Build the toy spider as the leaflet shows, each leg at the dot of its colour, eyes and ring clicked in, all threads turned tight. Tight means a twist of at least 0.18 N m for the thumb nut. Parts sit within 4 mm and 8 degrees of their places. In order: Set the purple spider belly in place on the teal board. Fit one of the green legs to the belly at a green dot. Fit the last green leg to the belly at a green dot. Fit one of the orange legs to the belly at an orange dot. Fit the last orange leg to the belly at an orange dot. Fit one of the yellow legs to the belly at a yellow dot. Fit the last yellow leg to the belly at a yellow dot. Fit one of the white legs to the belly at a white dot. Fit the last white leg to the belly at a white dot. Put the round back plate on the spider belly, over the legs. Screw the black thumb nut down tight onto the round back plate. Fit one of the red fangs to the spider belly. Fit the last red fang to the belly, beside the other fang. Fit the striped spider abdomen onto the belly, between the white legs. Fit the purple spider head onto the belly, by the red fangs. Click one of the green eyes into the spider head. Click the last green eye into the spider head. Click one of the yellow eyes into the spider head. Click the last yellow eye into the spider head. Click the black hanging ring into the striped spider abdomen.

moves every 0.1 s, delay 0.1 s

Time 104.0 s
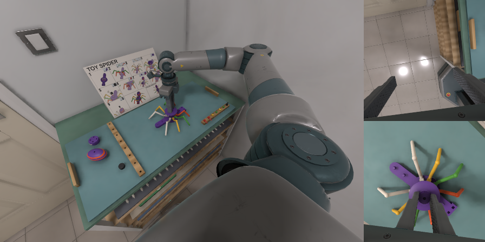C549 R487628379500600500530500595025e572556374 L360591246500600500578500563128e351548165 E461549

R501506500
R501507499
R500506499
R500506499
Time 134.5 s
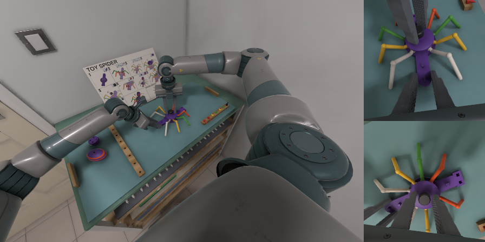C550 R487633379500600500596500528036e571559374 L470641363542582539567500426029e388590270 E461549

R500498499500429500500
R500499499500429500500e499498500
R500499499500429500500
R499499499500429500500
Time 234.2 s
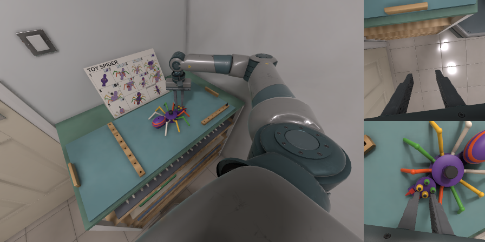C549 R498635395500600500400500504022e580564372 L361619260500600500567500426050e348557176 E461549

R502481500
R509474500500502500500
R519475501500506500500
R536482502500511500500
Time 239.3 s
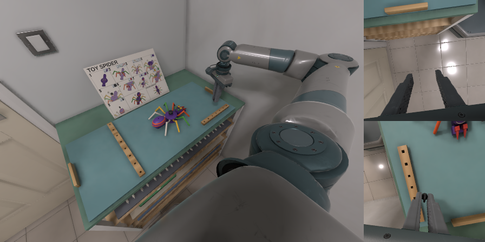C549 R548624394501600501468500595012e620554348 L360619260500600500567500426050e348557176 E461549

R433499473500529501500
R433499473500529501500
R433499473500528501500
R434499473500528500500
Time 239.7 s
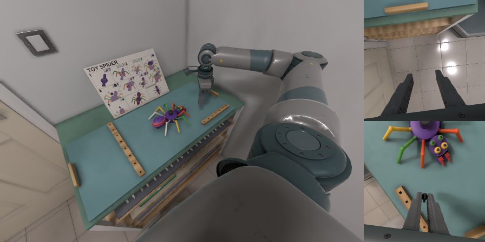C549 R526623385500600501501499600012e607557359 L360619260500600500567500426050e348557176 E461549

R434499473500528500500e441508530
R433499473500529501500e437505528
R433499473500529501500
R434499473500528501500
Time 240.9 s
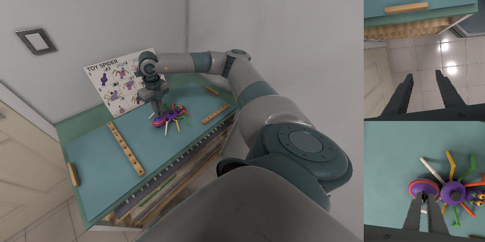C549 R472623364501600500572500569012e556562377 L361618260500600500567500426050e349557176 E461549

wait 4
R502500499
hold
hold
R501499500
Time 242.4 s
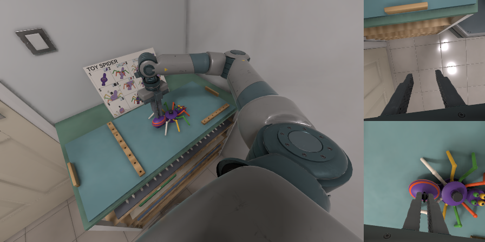C549 R472624364500600500573500569012e556562377 L361618260500600500567500426050e348557176 E461549

R501507499
R501505499
R501503500
hold
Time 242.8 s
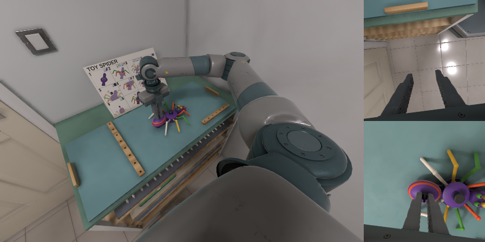C549 R472627364500600500573500568012e556564376 L361618260500600500567500426050e348557176 E461549

hold
hold
R501502499
R501504499
R501507499
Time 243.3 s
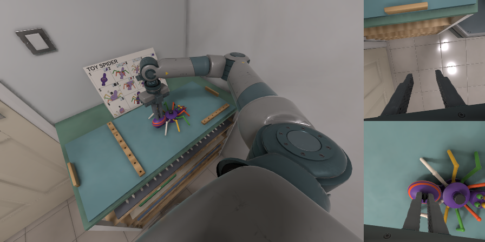C549 R472628364500600500573500568012e557564376 L361618260500600500567500426050e348557176 E461549

R501508499
R501509499
hold
hold
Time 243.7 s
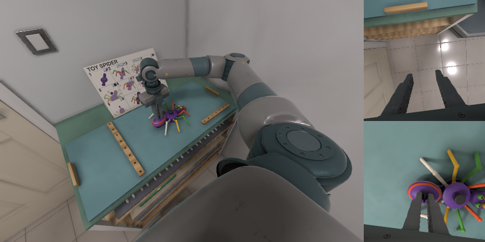C549 R472628364499600501573500568013e556565377 L360618260500600500567500426050e348557176 E461549

R501504499
R501500499500500499510
R501499499500500499508
hold
hold
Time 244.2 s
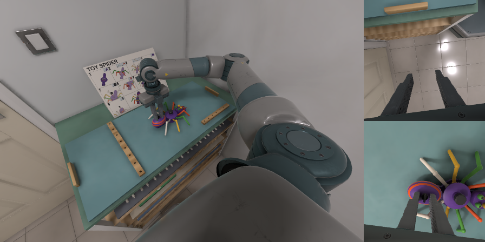C549 R472628364500600500573500568021e556565376 L361618260500600500567500426050e348557176 E461549

hold
hold
hold
R501489500
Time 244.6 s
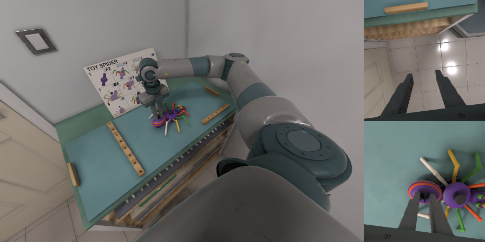C549 R472628364500600501573499568021e556565376 L361618260500600500567500426050e348557176 E461549

R501476500
R501458499
R501445499
R502436497
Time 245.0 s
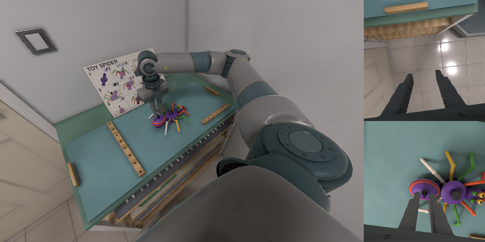C549 R472620364500600501573500568021e556562377 L361618260500600500567500426050e348557176 E461549

R506435494
R514442484e505467500
R522453473e513462498
R528469465e518469497
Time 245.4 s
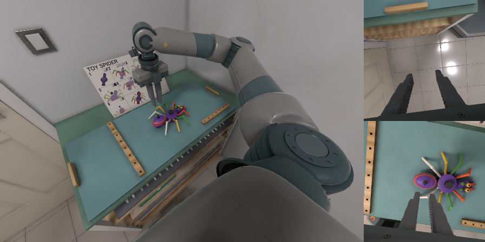C549 R474599361500600501573500568021e556552377 L361618260500600500567500426050e349557176 E461549

R529483463499500500540e519482497
R525494469499500500540e514492497
R517499478499500500539
R510501488
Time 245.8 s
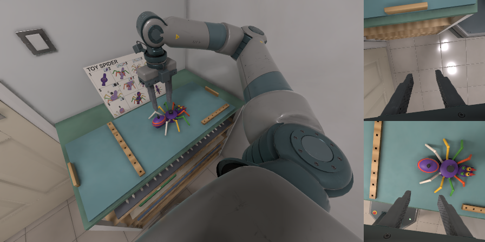C549 R483593350499600501573500568074e562543376 L361618260500600500567500426050e348557176 E461549

hold
hold
hold
hold
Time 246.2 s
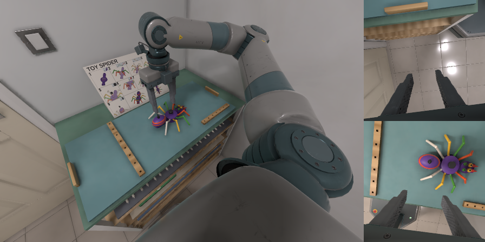C549 R484593348500600500573500568077e563543376 L361618260500600500567500426050e348557176 E461549

hold
hold
hold
hold
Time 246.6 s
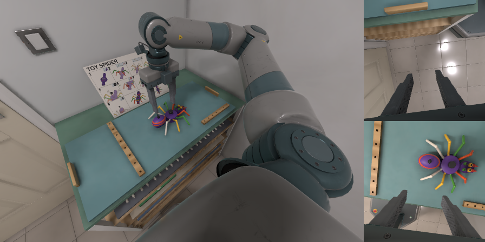C549 R484593348500600500573500568077e563543376 L361618260500600500567500426050e348557176 E461549

hold
hold
hold
hold
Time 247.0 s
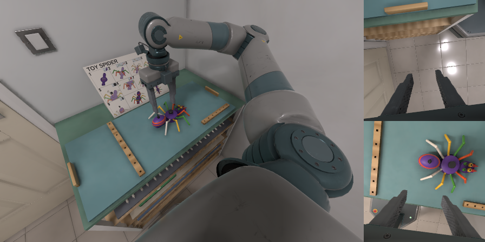C549 R484593348500600500573500568077e563543376 L361618260500600500567500426050e348557176 E461549

done
